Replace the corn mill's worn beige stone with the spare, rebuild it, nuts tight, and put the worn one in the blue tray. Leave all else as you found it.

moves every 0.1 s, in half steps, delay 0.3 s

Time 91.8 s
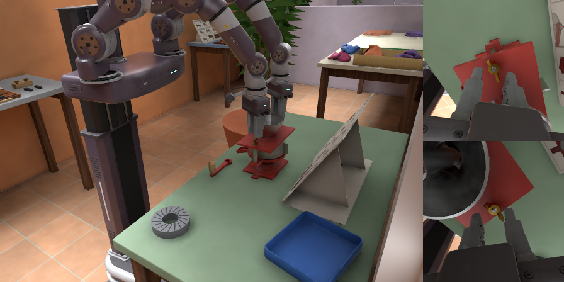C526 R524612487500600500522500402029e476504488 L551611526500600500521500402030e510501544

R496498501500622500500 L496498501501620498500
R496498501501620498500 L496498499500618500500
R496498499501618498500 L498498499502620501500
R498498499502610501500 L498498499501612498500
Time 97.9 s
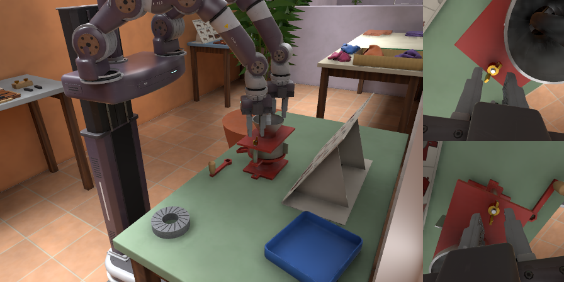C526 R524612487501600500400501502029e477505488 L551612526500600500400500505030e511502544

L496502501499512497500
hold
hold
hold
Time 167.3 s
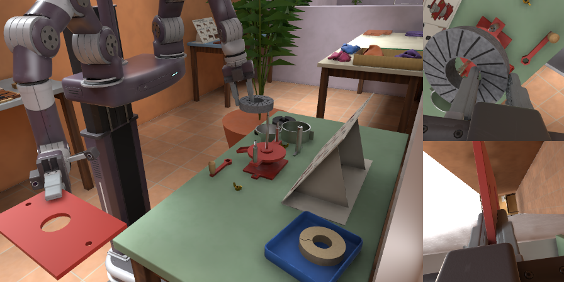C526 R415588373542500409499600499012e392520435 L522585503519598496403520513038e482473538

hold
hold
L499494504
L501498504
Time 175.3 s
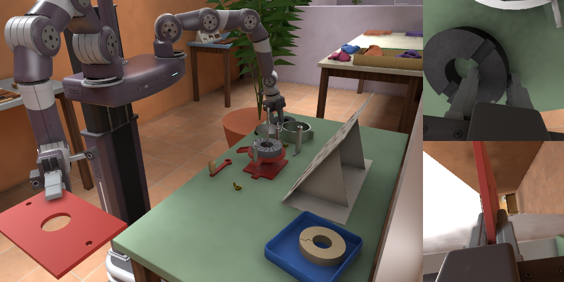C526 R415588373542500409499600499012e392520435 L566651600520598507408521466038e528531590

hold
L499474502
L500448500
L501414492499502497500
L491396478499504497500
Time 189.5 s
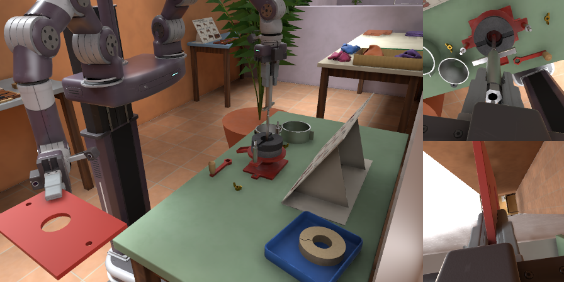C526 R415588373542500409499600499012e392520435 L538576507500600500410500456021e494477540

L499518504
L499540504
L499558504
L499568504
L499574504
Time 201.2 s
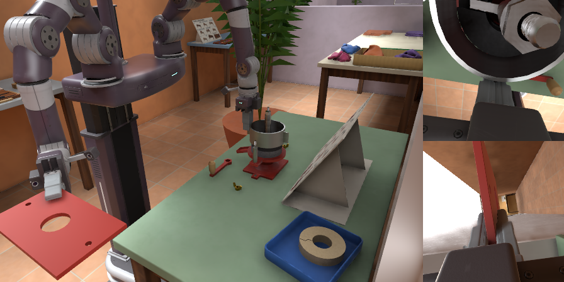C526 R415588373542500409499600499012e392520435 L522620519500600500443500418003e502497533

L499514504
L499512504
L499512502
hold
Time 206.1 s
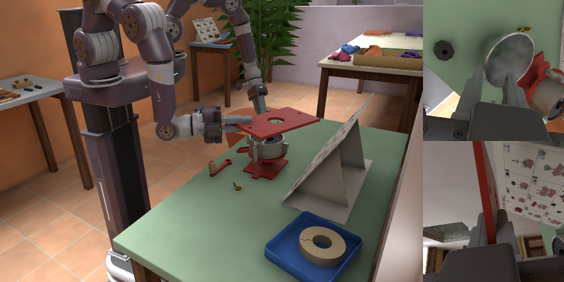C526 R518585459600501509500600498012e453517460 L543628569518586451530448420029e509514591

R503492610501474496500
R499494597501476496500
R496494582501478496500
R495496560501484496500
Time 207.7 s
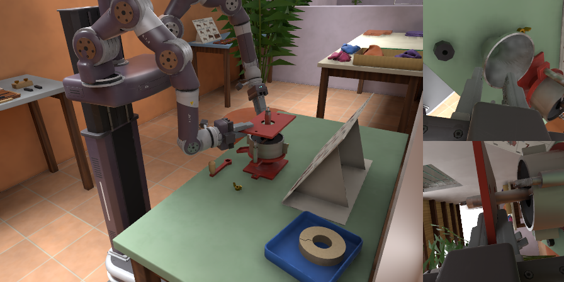C526 R522612500590500543500600498012e464544475 L543628570518586451530448420029e509514591

hold
R498496499504500495500
L495498496
hold
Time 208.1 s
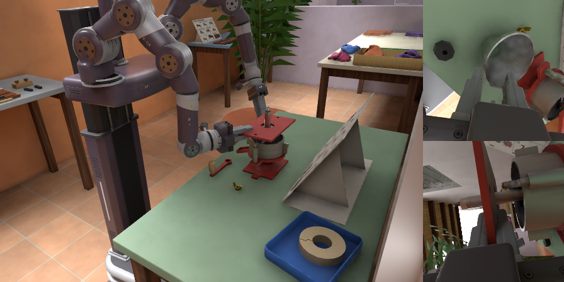C526 R522613499590501543500600498012e464544475 L543628570518586451530448420029e509514591

R496494499503500497500
hold
hold
R498502499
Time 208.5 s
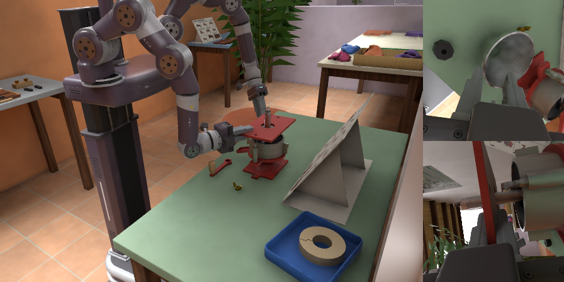C526 R522613499590500543501600499012e464545475 L543628569518586451530448420029e508514590

R497510497
R497512497
R497510497501502496500
R496510499
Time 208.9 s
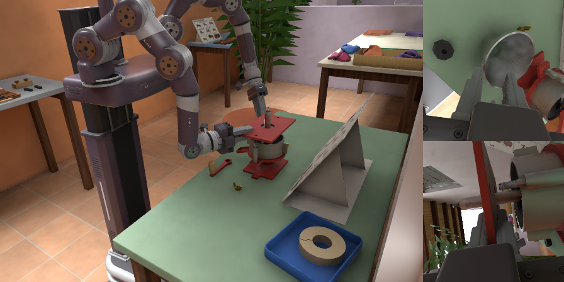C526 R522614499590499543501600500012e464546475 L543628569518586451530448420029e508514590

R496510501501500496500
hold
R498498499
hold
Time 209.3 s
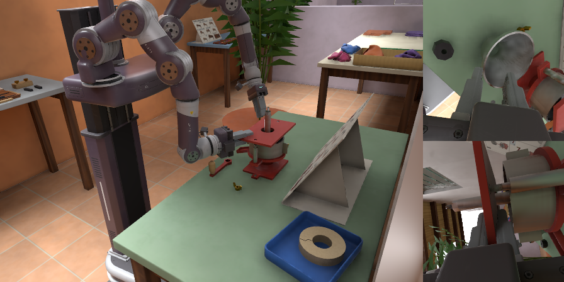C526 R522618499591499542501600500012e464550475 L543628569518586451530448420029e508514590

hold
R496502499
R496510499
R498514499503500497500
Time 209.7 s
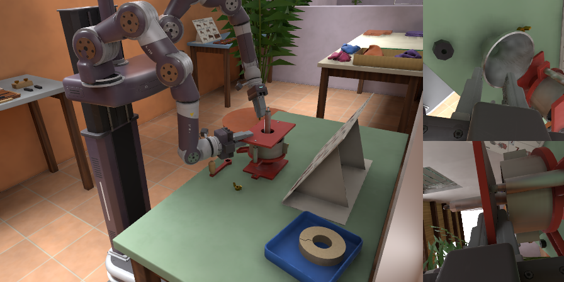C526 R522618499591499542501600500012e464550475 L543628569518586451530448420029e508514590

R498512499
R496508501
hold
hold
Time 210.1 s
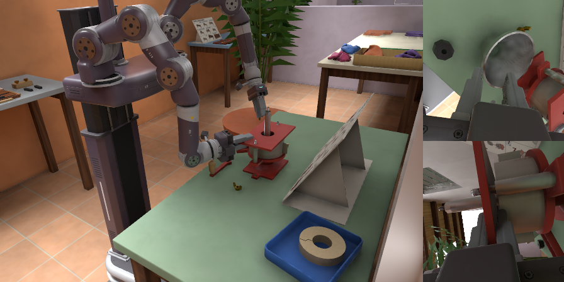C526 R522621499591499542501600500012e463554475 L543628569518586451530448420029e508514590

L496518499
L497540497
L501546492499500497500
L503542486
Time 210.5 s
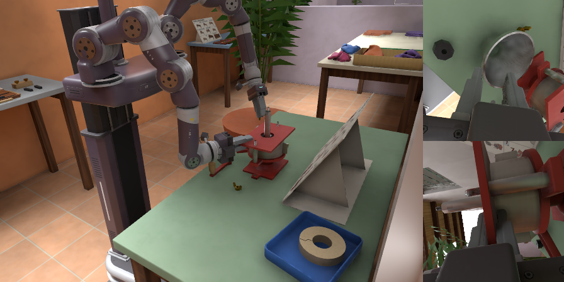C526 R522622499591499542501600500012e463554475 L542630569518586451530448420029e509516591

L504534482
L502530482
L500516487
hold
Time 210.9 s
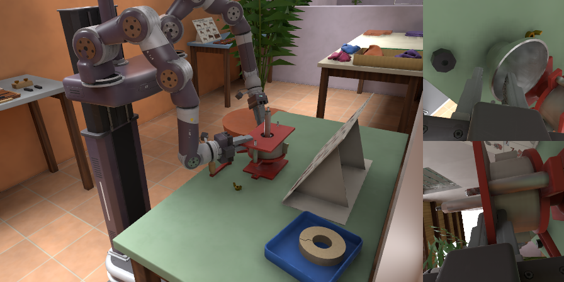C526 R522622499591499542501600500012e463554475 L544640566518585451529447420029e511525589

hold
L498498499500500500471
hold
hold
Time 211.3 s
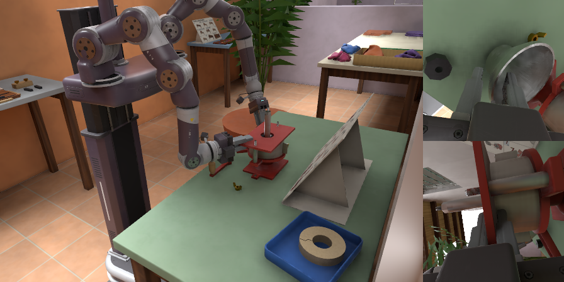C526 R522622499591499542501600500012e463554475 L544642565519585451530447420029e511527588

hold
hold
hold
R498498499500500500520
hold
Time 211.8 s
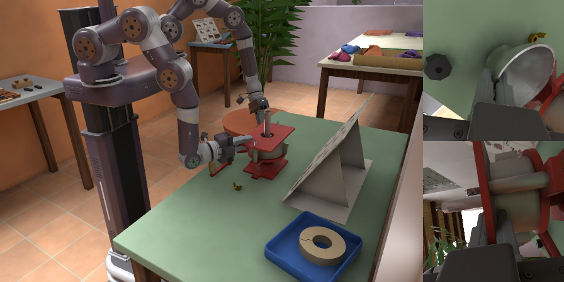C526 R522622499591499542501600500012e463554475 L544642565518585451530448420008e511527588

hold
hold
R485498495 L498484499
R466498483 L498462499
R440498472499502502500 L496436499
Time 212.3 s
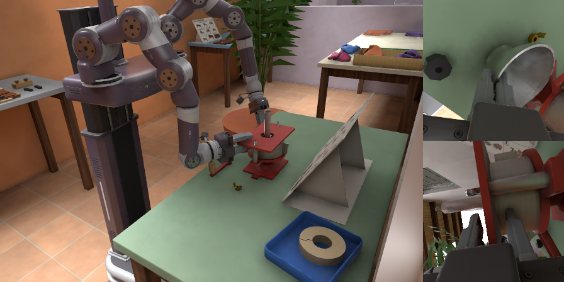C526 R522622499591499543501600500032e463554475 L544642565518585451530448420008e511527588

R419500460499504504500 L497408497
R425500460498508510500 L497394490500502500500
R457498472496514522500 L496392482500504500500
R483498483496520528500 L495396468497508501500
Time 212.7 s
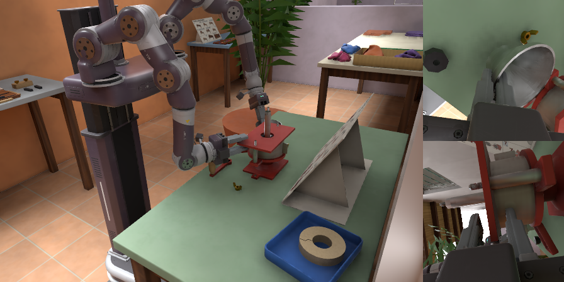C526 R513622495591500541500600500032e459553469 L544632565519585451530448420008e509515587

R492498486495522530500 L495402456497510501500
R492496486495522532500 L492410440499514502500
R490496486495522532500e507432534 L489416426499516502500e486462474
R490496486495522530500 L487424419497518501500
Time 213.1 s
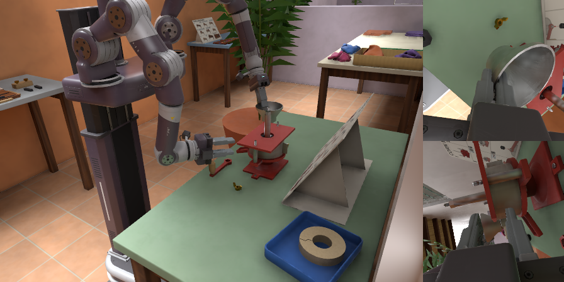C526 R505622489594516531483599498032e458543468 L543610560517585451527448419008e503497582

R488496487495522532500 L487426414498518499500
R488498487495522532500 L487428414500518500500
R488496487495522532500 L487428414498518499500
R490496486495524532500 L487432412497518501500
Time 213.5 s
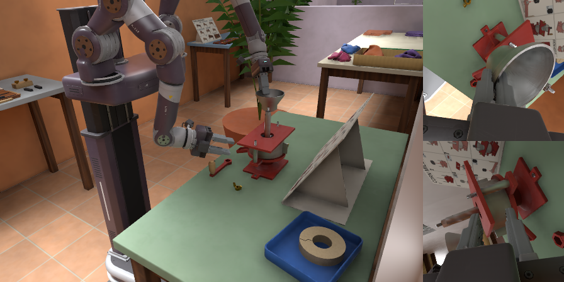C526 R503621486590542513458591499032e460529475 L541592542510586449516448416008e497485573

R490496488495524532500 L485434412497520501500
R491496488497518533497 L487458425497516501500
R494496487501510537500 L492500452498510499500
R498496489503506539500 L496522475498506499500
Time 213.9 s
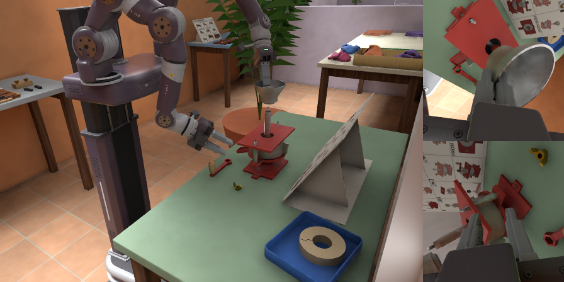C526 R501621483580560499440580503032e461517484 L539579526504586449507449415008e492477564

R500496487505504540500 L499514491
R500496489505504540500
R498494489505504540500
R498494489505504538500
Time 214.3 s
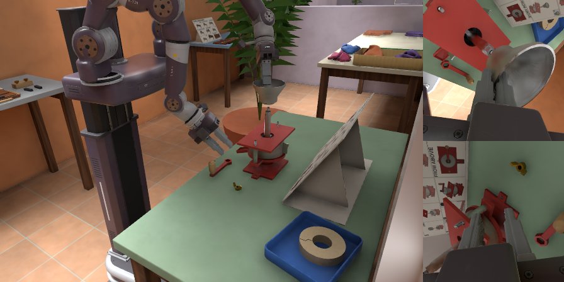C526 R500621480559581494420559509029e462505484 L538579517500585448501448415008e493479560

R498494487505504538500
R498496487505504540500
R500498487503504539500 L498498499
R504506489502492535500
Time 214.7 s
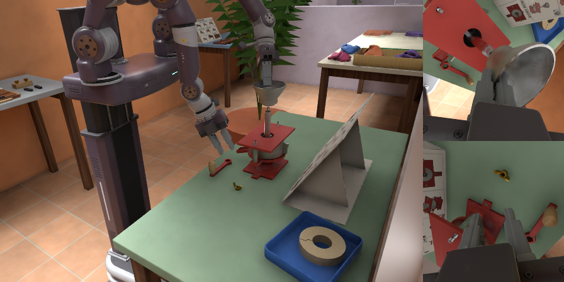C526 R500620477533594496407533514029e463498482 L538579517500585448501448415008e493479561

R508516490501468526500
R512530490500444517500
R517542489498426510500
R521550490498416506500
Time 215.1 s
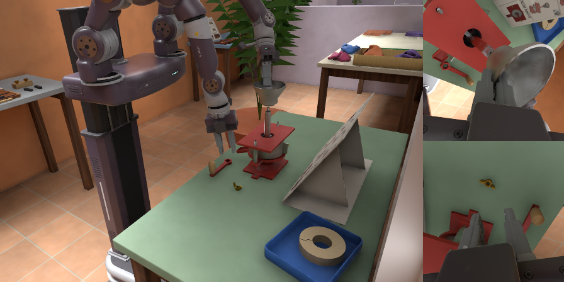C526 R501622475509600499400509505029e469501480 L538579517500585448501448415008e493479561

R521552489496414505500
R519552490497426503500
R511550493497450501500
R505538498498474499500
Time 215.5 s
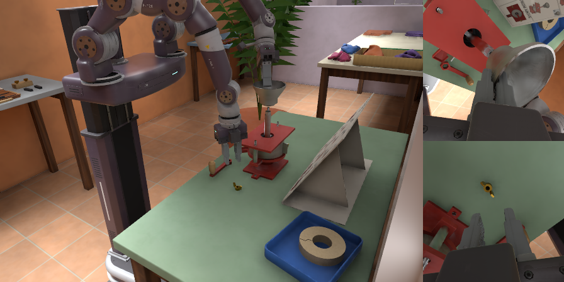C526 R505631473502600501411502455029e474513478 L538579517500585448501448415008e493479561

R500518500
R498502499
hold
R498498499500500500500
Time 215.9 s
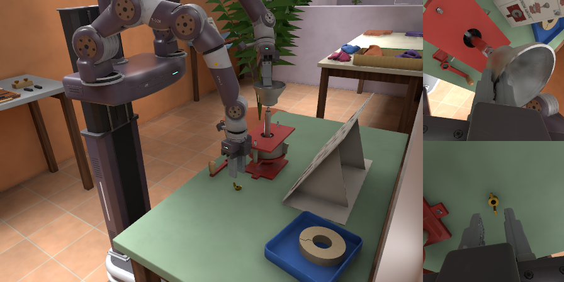C526 R507641472500600500429500429029e477521477 L538579517500585448501448415008e493479561

hold
hold
L498518499
L497538501
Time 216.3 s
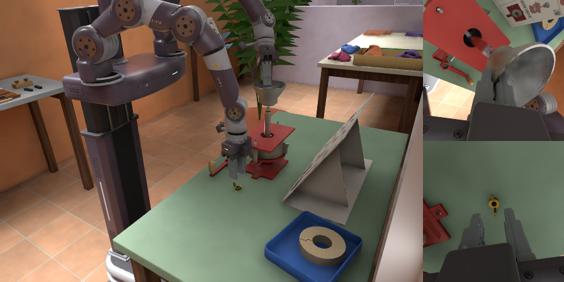C526 R507641472500600500429500429029e477521477 L538579517500585448501448415008e493479561

L498550499
L497556501
L497556501
L496558501
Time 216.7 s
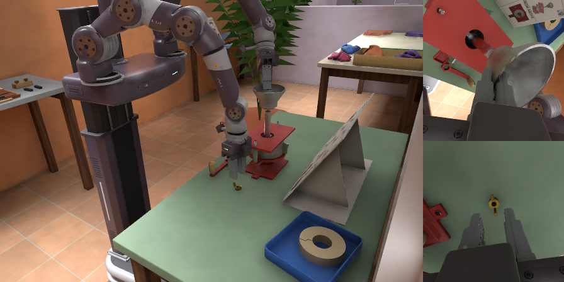C526 R507641472500600500429500429029e477521477 L538585517500585448501448415008e497484560

L496560501
L497556501
L497548501500500500500
L497538501
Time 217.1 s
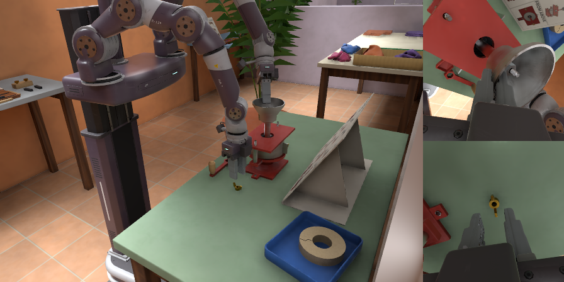C526 R507641472500600500429500429029e477521477 L538598517500585448501448415008e502493558

L497526501
L497518501
L497512501
hold
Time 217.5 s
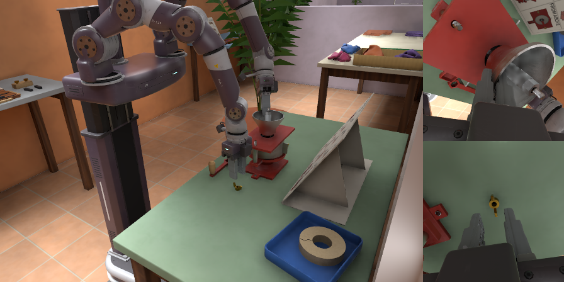C526 R507641472500600500429500429029e477521477 L538609517499585448501448415008e505500557

L496508499
hold
L496506499
L496496499
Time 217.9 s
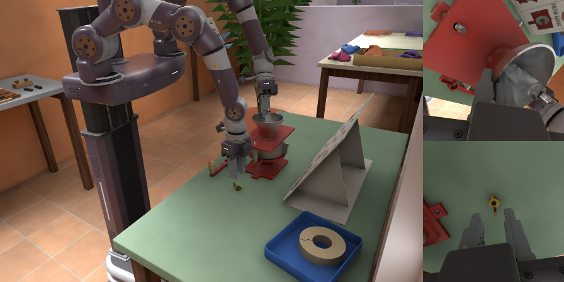C526 R507641472500600500429500429029e477521477 L538609518499584446501446416008e505501558

L496486499
L496488499505500498500
L496498501505500498500
L495508502
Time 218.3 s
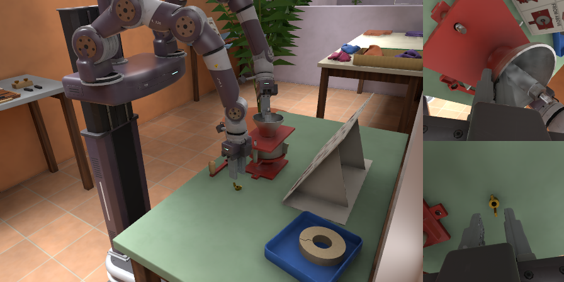C526 R507641472500600500429500429029e477521477 L538609518499585447501447415008e505500557

L497512501
L500508500
hold
hold
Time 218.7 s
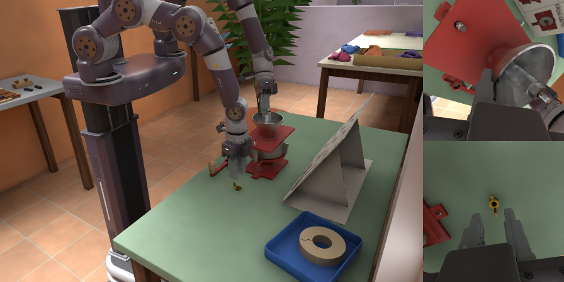C526 R507641472500600500429500429029e477521477 L538610518500587450500450413008e504500557

L496500501502500501522
hold
hold
hold
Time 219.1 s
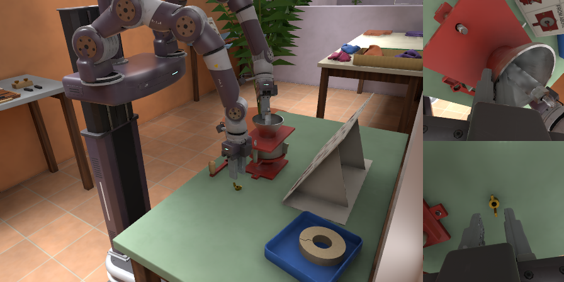C526 R507641472500600500429500429029e477521477 L538610518500586449500449414008e505501557

L497496501
L499484508
L499472515
L498466518
L498466518
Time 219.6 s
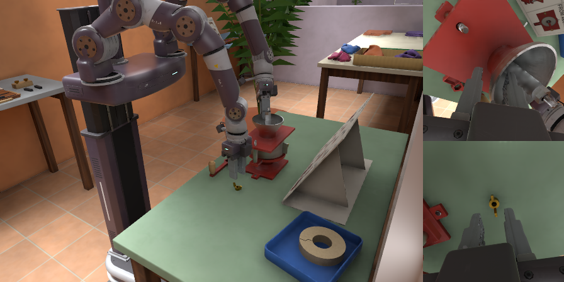C526 R507641472500600500429500429029e477521477 L538610518500587450501450413030e505500557

L498458510
L501454504
L512462513509508499500
L525482526520516499500
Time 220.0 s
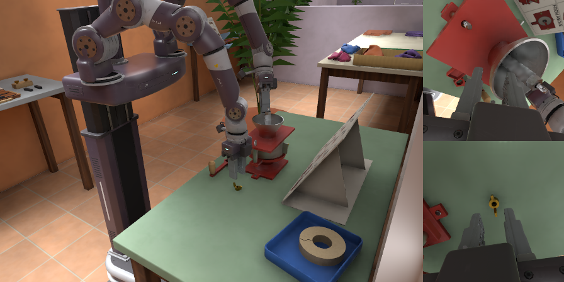C526 R507641472500600500429500429029e477521477 L538603522500587450501450413030e502493560

L536514535524520498500
L543542539527522497500
L546554542529522496500
L546554542530524494500
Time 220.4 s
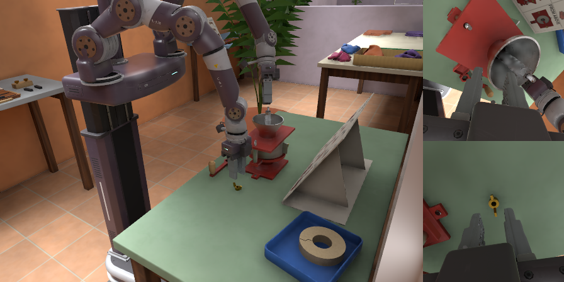C526 R507641472500600500429500429029e477521477 L543598527496592460492460409030e504491560

L544554542529524491500
L544560542527522491500
L541572538525520490500
L539586533523520489500
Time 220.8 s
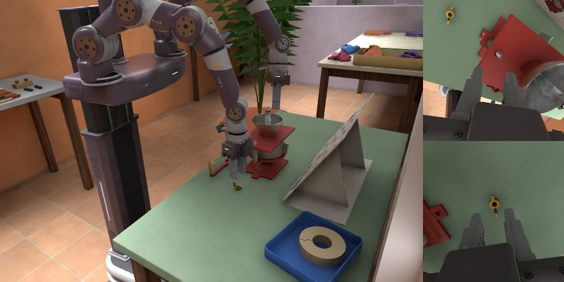C526 R507641472500600500429500429029e477521477 L554610536494598480474479406030e513501558

L531596526519516490500
L519596518514510492500
L507580509
L501556503503502497500
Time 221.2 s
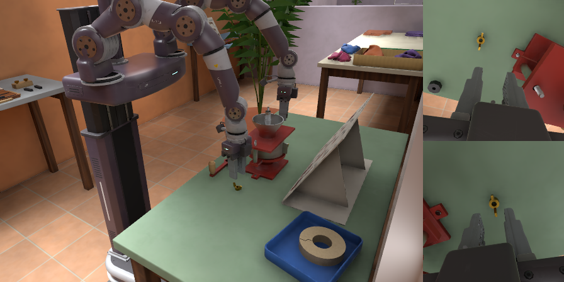C526 R507641472500600500429500429029e476521477 L561625543497600495461494408030e520517555

L497530501501502496500
hold
L498500499
hold
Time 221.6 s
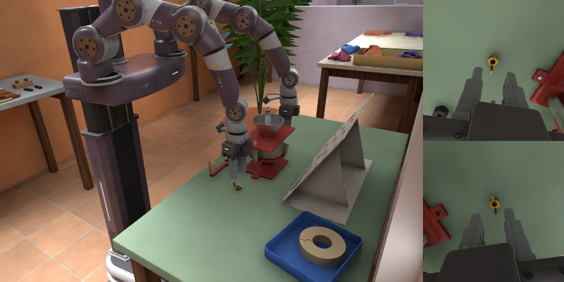C526 R507641472500600500429500429029e476521477 L563640544499600500458499409030e522529555

R498500499 L498502499
R498514499 L496516499e510512497
R498530499e512528496 L496530501500498500500
R498538499e516532497 L497538501
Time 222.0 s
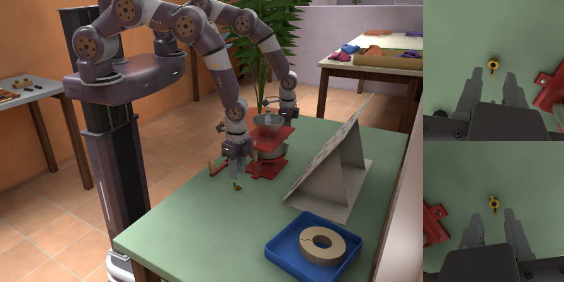C526 R507641472500600500429500429029e477521477 L564641544500600500458500409030e522529555

R498540499 L500538500
R496538499 L496536501
R498528499 L498526499
R496516501 L498516499
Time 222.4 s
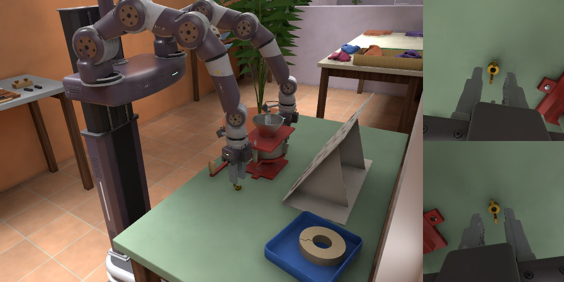C526 R507649472500600500429500429029e479528477 L563649545500600500459500409030e523536554

hold
hold
R498498499500498500471 L496496501500500500471
hold
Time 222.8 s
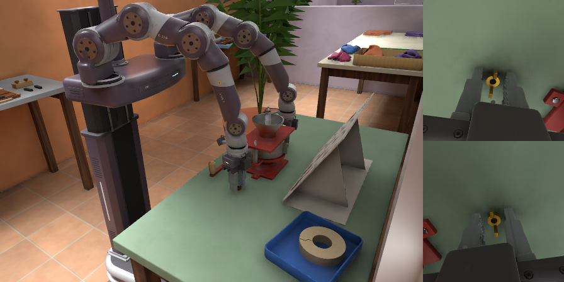C526 R507653472500600500429500429029e479532477 L564653544500600500459500409030e523540554

L498498499
hold
hold
hold
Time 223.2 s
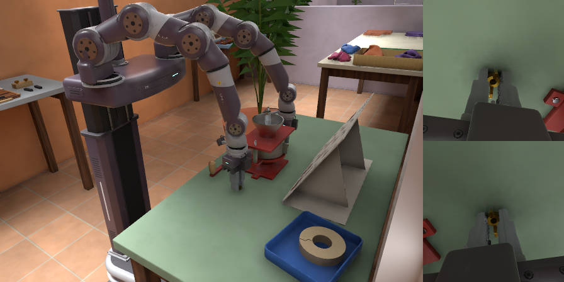C526 R507653472500600500430500429015e479532477 L563653544500600500459500409016e523540554

R497476501 L498476499
R497448501500498500500 L498452499
R501420503500488500500 L498424499
R504400506500474500500 L496404501500496500500
